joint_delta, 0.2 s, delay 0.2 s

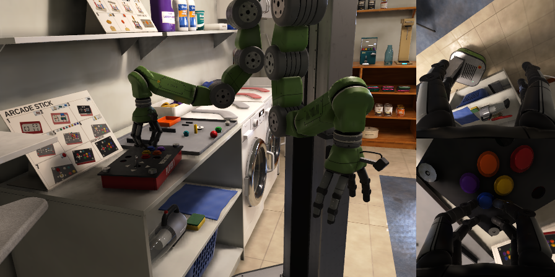R joints 5 -6 36 82 121 147 93, 473 -234 75, 0 0 -100, 92 39 0, 25, tips 18 -20 146, 18 21 147, -18 19 147, -18 -19 147. L joints 89 -23 18 124 105 165 -141, 86 439 75, 0 0 -100, 92 39 0, 126, tips 18 74 147, 18 -74 147, -18 -74 147, -18 74 147. Torso joints 813. Base. Camera 568 1068 477, -24 -93 -29, -96 27 -5

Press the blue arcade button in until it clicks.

R500507478504519476519480t500505499i500493498m500493498r500507498 L499500500501500500501500
